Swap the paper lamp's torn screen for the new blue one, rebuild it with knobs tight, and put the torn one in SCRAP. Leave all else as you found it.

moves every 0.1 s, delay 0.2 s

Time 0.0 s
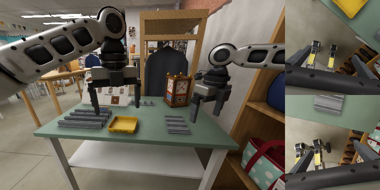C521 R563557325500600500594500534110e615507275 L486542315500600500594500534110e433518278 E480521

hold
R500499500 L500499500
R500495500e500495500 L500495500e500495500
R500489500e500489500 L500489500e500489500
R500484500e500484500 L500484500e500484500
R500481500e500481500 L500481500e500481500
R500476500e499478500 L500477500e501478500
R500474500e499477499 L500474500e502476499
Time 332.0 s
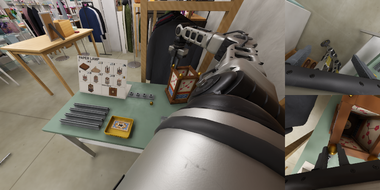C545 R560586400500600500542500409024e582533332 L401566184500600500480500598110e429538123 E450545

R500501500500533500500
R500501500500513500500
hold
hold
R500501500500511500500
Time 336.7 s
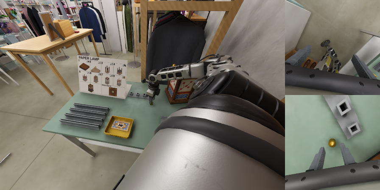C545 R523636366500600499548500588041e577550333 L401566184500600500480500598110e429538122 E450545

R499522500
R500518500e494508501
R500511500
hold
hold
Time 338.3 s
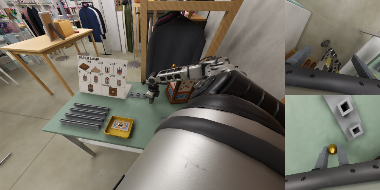C545 R522638367500600501549499587023e577550333 L401566184500600500480500598110e429538122 E450545

hold
hold
R501485501499498500500
R503467502500495500500
R508453505500487501500
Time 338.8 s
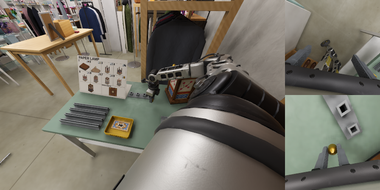C545 R522632367500600500547500588023e578548333 L401566184500600500480500598110e429538122 E450545

R513448507500478500500
R515445509500474500500
R517445509499474500500
R521447512499474500500
R526450514500474500500
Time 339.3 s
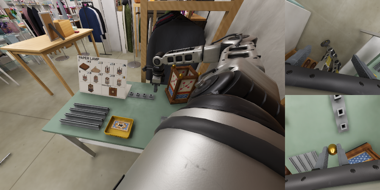C545 R529606370500600500512500599023e584529330 L401566184500600500480500598110e429538122 E450545

R530452517500474500500
R533455518500474499500
R536460521500473500500
R540466523500472500500
R546477525500472499500
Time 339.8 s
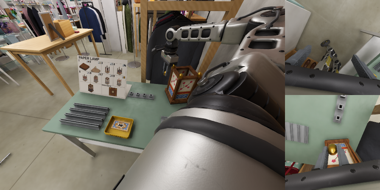C545 R545581380500600500464500593023e589517323 L401566184500600500480500598110e429538122 E450545

R549487527500473499500
R551495528500473500500
R551498529501473500500
R549499529501475499500
R546499528501476498500
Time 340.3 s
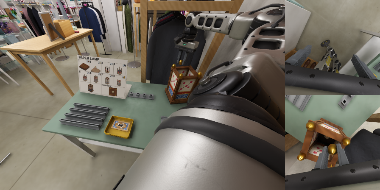C545 R574574395499600500421499561023e589519324 L401566184500600500480500598110e429538122 E450545

R536500521501481498500
R526502513501488499500
R518502509500492499500
R509502505499495499500
R501501503499497499500
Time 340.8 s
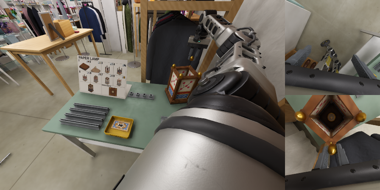C545 R589574403499600501408499540023e581534333 L401566184500600500480500598110e429538122 E450545

hold
hold
R500510500
R500519499e514494491
R500519498e514489491
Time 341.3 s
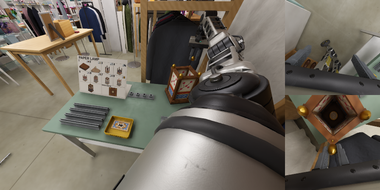C545 R590576404500600500407500537023e578536334 L401566184500600500480500598110e429538122 E450545

R500514499
R499512500
R500511500
R501506500
R500502500
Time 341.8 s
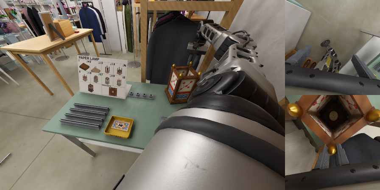C545 R590584403500600500407500537023e582533331 L401566184500600500480500598110e429538122 E450545

hold
hold
R500501500
R500502500500504500500
R500502500500523500500
R500500500500543500500
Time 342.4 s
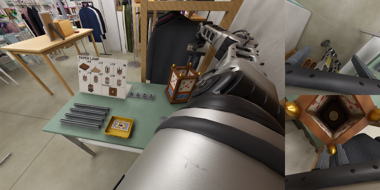C545 R590585403500600500407500538023e582533332 L401566184500600500480500598110e429538122 E450545

R500500500500553500500
R500500500500555499500
R500500500500555499500
R500500499500555500500
R500500499500555500500
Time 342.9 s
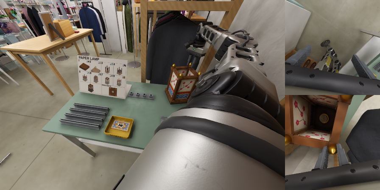C545 R589585403500600500465500594023e582533332 L401566184500600500480500598110e429538122 E450545

R501500499500555500500
R500500500500555500500
R500500499499555500500
R500500499499555500500
R500500499500555500500
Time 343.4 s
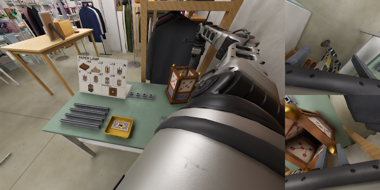C545 R589585403500600500561500579023e582533331 L401566184500600500480500598110e429538122 E450545

R500500499500556500500
R500500499500556500500
R500500499500555500500
R500500499500555500500
R500500499500555500500
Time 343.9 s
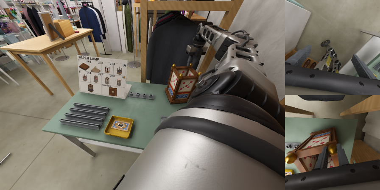C545 R589585403500600500599500488023e582533331 L401566184500600500480500598110e429538122 E450545

R500500499500555500500
R500500500500555500500
R500500500500555500500
R500500500500555500500
R500500500500555500500
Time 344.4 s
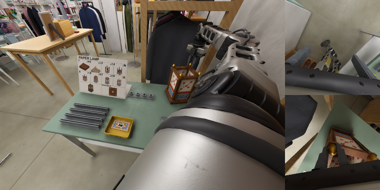C545 R590585403500600500533500406023e583532331 L401566184500600500480500598110e429538122 E450545

R500500500500555500500
R500500500500555500500
R500500500500555500500
R500500499500556500500
R500500499500556500500
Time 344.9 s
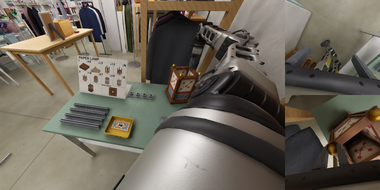C545 R590585403500600500445500416023e582533331 L401566184500600500480500598110e429538122 E450545

R500500500500552500515
R500500500500533500510
hold
hold
R500500500500500500500
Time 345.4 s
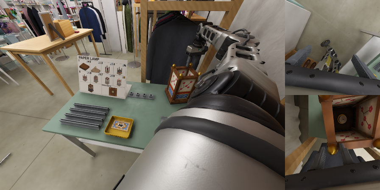C545 R590585403500600500402500482033e583532331 L401566184500600500480500598110e429538122 E450545

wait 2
R499500500500477500500
R499500500500453500500
R500499500500444500500
R501499500500444500500
R500500500500443500500
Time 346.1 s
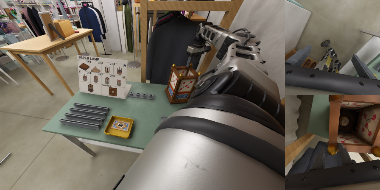C545 R589585403500600500418500442033e583532331 L401566184500600500480500598110e429538122 E450545

R500501500500443500500
R500500500500443500500
R500500500500444500500
R500500500500444500500
R500500500500444500500
